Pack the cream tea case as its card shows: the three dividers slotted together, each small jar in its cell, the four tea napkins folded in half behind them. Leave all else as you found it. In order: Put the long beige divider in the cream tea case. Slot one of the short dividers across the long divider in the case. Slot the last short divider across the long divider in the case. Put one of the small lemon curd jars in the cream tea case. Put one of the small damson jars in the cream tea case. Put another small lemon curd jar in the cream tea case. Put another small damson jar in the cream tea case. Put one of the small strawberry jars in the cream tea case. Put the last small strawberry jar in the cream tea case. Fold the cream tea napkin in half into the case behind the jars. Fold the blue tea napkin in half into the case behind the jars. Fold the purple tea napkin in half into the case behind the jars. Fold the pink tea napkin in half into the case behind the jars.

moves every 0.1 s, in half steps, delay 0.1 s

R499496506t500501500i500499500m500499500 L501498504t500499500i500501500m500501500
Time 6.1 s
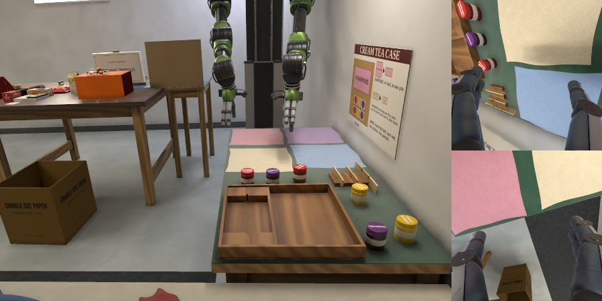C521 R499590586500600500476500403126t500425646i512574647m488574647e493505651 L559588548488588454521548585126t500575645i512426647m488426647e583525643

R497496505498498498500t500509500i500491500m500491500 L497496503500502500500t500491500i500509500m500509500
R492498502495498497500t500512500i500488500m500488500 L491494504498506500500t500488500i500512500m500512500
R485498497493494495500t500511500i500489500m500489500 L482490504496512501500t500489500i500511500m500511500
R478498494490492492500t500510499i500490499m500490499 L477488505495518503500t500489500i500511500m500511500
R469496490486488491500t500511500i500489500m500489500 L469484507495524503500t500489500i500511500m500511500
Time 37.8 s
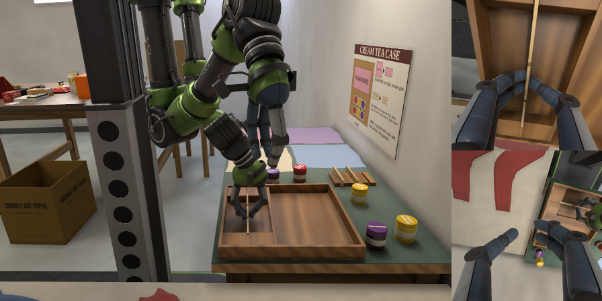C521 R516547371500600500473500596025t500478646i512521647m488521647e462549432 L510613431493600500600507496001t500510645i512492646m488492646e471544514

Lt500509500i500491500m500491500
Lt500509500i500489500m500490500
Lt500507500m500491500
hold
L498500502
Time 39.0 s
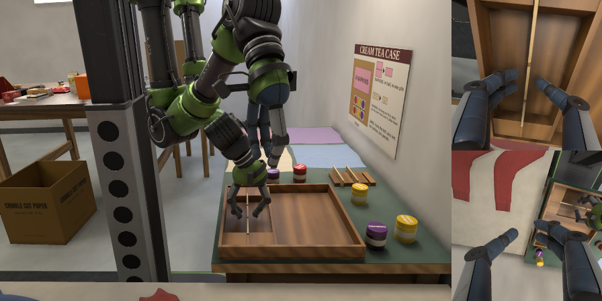C521 R516547371500600500473500596025t500478646i512521647m488521647e462549432 L510612431493600500600507496026t500522645i512479646m488479646e471544515

L498452500
L498452500
L498458502
L498466502
hold
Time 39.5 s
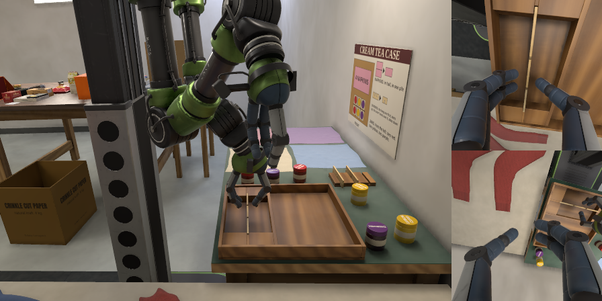C521 R516547371500600500473500596025t500478646i512521647m488521647e462549432 L510603431493600500600507496026t500522645i512479646m488479646e471544515

hold
hold
hold
hold
Rt500503499i500498499m500498499 L500496510t500509500i500491500m500491500
Rt500506498i500495499m500495499 L504490520500500498500t500518500i500482500m500482500
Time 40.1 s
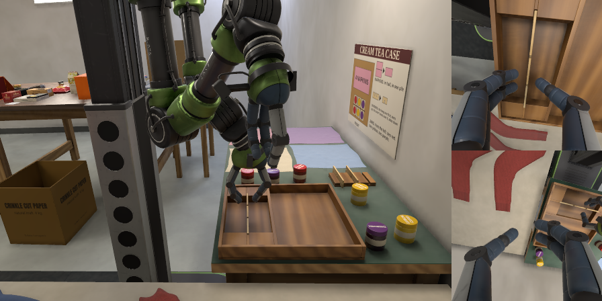C521 R516547371500600500473500596025t500478646i512521647m488521647e462549432 L510601431493600500600507496026t500522645i512479646m488479646e471544515

Rt500502500i500498500m500498500 L509482535
Rt500504499i500496499m500496499 L514476548i500489500
Rt500498501i500501500m500501500 L522468565500500498500t500504500
R497502503 L527462578499500496500
R502504508500498500500i500502501m500502501 L528458592
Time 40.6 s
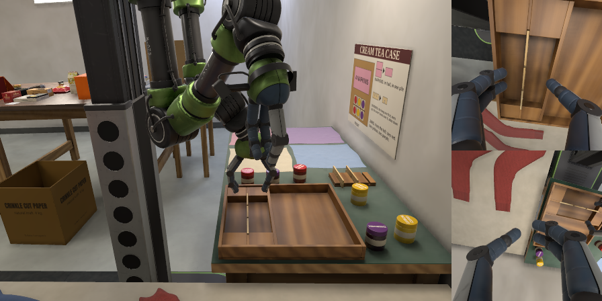C521 R516547371500600500473500596018t500482645i512517646m488517646e462549432 L513596439494600500600506496061t500540645i512462646m488462646e470546521

R508508517500496500500 L528456604501500496500
R518512529500490500500 L524460612501500496500
R529516539500486500500 L519464617501500496500
R539522551500482500500 L512472622
R550528561500480500500 L506476623
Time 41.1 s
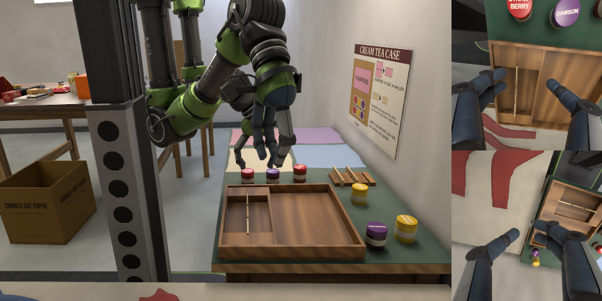C521 R520549375500600500468500595021t500480645i512519647m488519647e461549433 L518588460496600500600504496061t500540645i512461646m488461646e467549537

R560532573502476500500 L502482624502498498500
R566536580502472500500 L500484625501498496500
R569538586502472500500 L498486625
R570538587502470500500 L498486625
R572538587502470500500 L496488626502498498500
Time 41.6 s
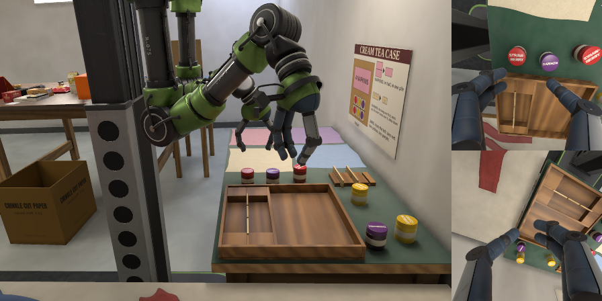C521 R533555389499600501452499588021t500480645i512519647m488519647e459550435 L519584484498600500600502497061t500540645i512461646m488461646e457549555

R572538587502470500500 L497488623
R572538587502470500500 L496488617502498498500
R570540589502470500500 L496488607500498498500
R568540590502470500500 L495490593
R566542590502470500500 L496492578502498498500
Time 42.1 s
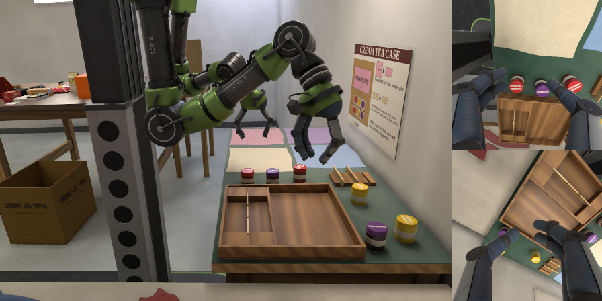C521 R547563407498600501435498576021t500480645i512519647m488519647e460550435 L520581508499600499600501498061t500540645i512461646m488461646e442544568

R565542593502472500500 L496496558502498498500
R561542593502472502500 L497498542
R557542596502472502500
R555542597502472502500 L496500511
R552544599504472499500
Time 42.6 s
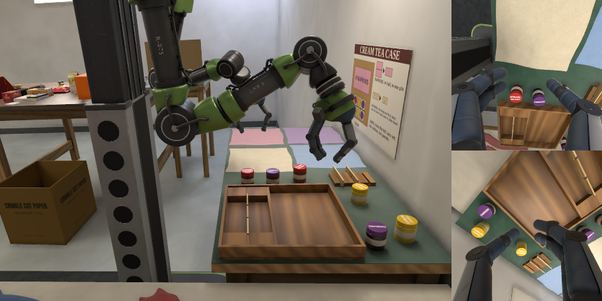C521 R560571425496600501421497562021t500480645i512519647m488519647e466549435 L520580518500600500600500499061t500540645i512461646m488461646e431541569

R548544600504472499500
R544544601502472500500
R542544602502472500500
R540544604502474500500
R536544605502474502500
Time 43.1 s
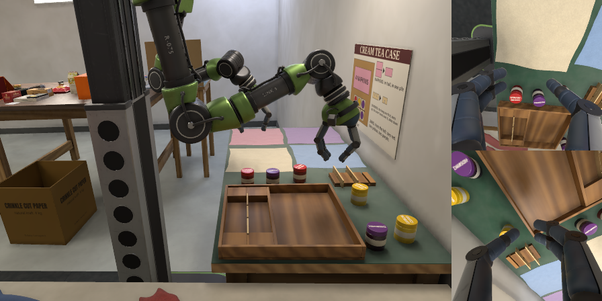C521 R570580445495600501411495545021t500480645i512519647m488519647e472549437 L519580519500600500600500499061t500540645i512461646m488461646e431541569

R536544605502474502500
R536544605502474502500
R535546605502474500500
R535544605502474500500
R535546605502474500500
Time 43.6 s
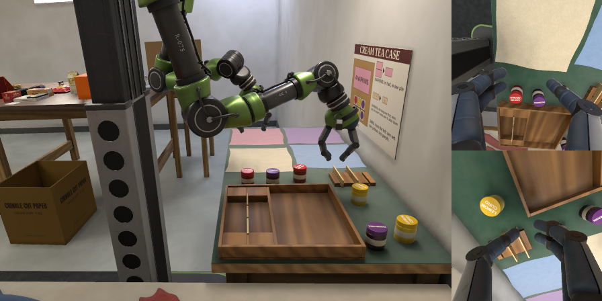C521 R578589466494600501404494529021t500480645i512519647m488519647e480547442 L520580519500600500600500499061t500540645i512461646m488461646e431541570

R534544603502474502500
R533542597502476502500
R529538590502478500500
R524532577502480500500
R520526563502484500500
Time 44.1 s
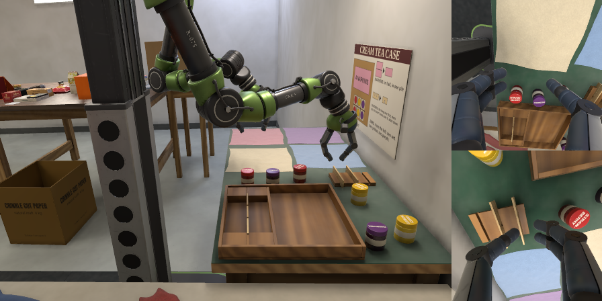C521 R585597486492600500401492512021t500480645i512519647m488519647e490543450 L520580519500600500600500499061t500540645i512461646m488461646e431541570

R514520546500488500500
R509514533500492500500
R504508520
hold
R498502502502498500500
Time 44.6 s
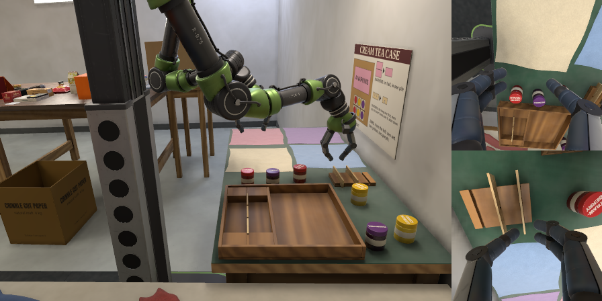C521 R588600495492600500400492505021t500480645i512519647m488519647e496540455 L520580519500600500600500499061t500540645i512461646m488461646e431541570

hold
hold
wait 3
R497502497 L495502495
R497502495 L494504493
hold
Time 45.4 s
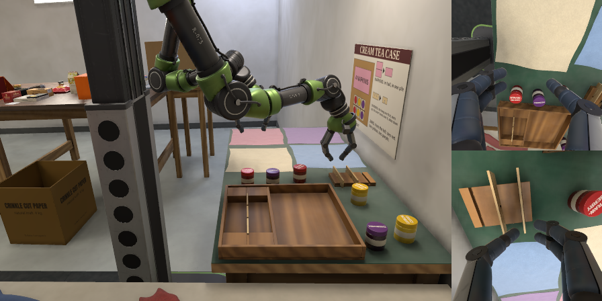C521 R588601495492600500400492504021t500480645i512519647m488519647e496540455 L519580519500600500600500499061t500540645i512461646m488461646e431541570

hold
hold
R498508498
R498518498
R498532498
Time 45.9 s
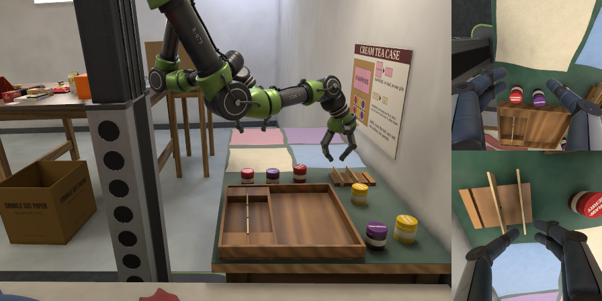C521 R588601494492600500400492504021t500480645i512519647m488519647e496540455 L519580518500600500600500499061t500540645i512461646m488461646e431541570

R500540498
R500542498
R500538498
R498534498
R495532497
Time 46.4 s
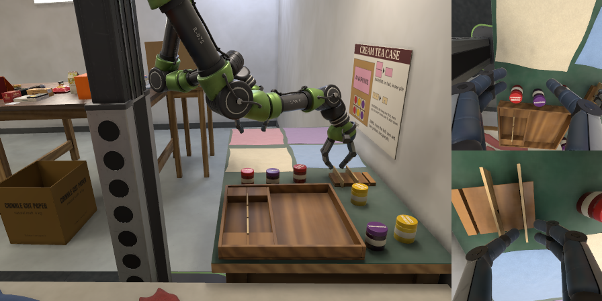C521 R589609494492600500400492504021t500480645i512519647m488519647e497539455 L519580518500600500600500499061t500540645i512461646m488461646e431541570

R495528497
R496524499
R498516498
hold
hold
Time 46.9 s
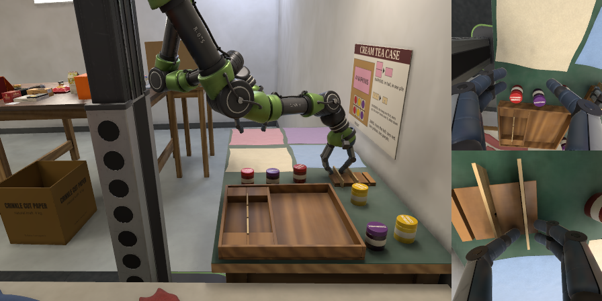C521 R589613494493600500400493504020t500482645i512519647m488519647e498539455 L519580518500600500600500499061t500540645i512461646m488461646e431541570

Rt500498501
Rt500497501
hold
Rt500502501i500495500m500495500
hold
Rt500503501i500495500m500495500
Rt500504501i500494500m500494500
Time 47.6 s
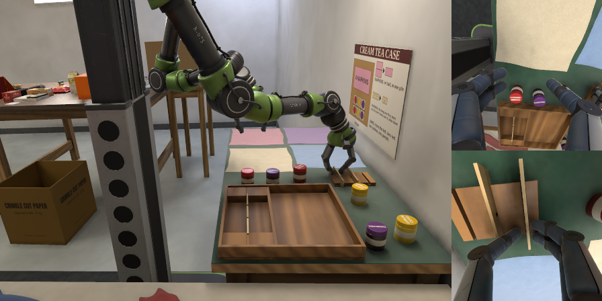C521 R589613494493600500400493504015t500483645i512515647m488515647e498539455 L519580518500600500600500499061t500540645i512461646m488461646e431541570

Rt500504500i500495500m500495500
Rt500505500i500494500m500494500
Rt500505500i500494500m500494500
Rt500504500i500494500m500494500
Rt500499500i500498499m500498499
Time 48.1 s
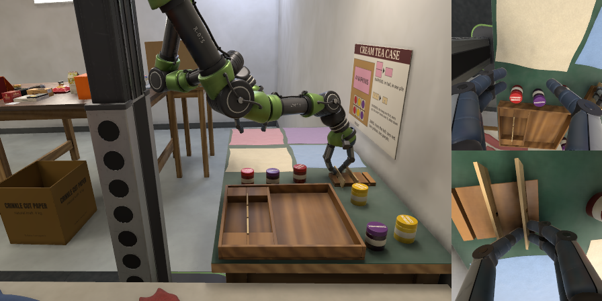C521 R589613494493600500400493504002t500489645i512508647m488508647e498539455 L519580518500600500600500499061t500540645i512461646m488461646e431541570

Rt500504498i500496498m500496498
Rt500508496i500494496m500494496
Rt500511495i500492496m500492496
hold
Rt500509497
Rt500508497
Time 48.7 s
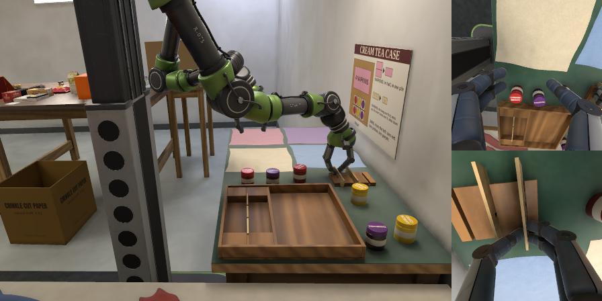C521 R589613494493600500400493504000t500490644i512507646m488507646e498539455 L519580518500600500600500499061t500540645i512461646m488461646e431541570

hold
hold
R493498497
R493492497
R495484497
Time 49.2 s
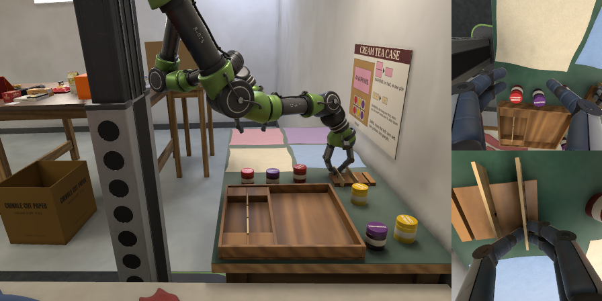C521 R589613494492600500400492504000t500490644i512507646m488507646e497539455 L519580518500600500600500499061t500540645i512461646m488461646e431541570

R496476499
R496470499
R494466499
R494460499
R494458499
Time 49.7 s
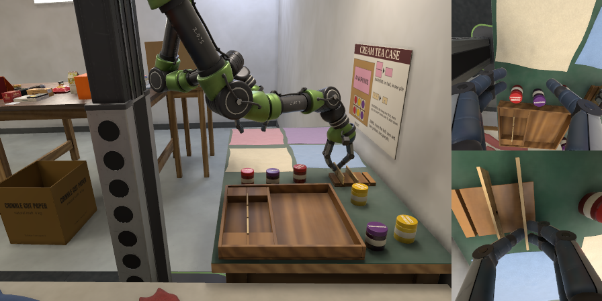C521 R588609494492600500400492504000t500490644i512507646m488507646e496540455 L519580518500600500600500499061t500540645i512461646m488461646e431541570

R494460499
R496468499
R496480499
hold
hold
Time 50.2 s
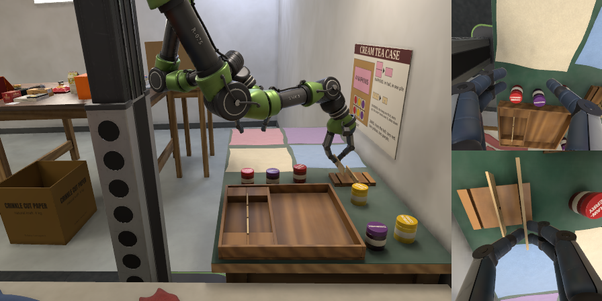C521 R588602494492600500400492504000t500490644i512507646m488507646e495540454 L519580518500600500600500499061t500540645i512461646m488461646e431541570

hold
hold
R491498494500504500500
R483494487500508500500
R473488477500514500500
R463484469500520500500
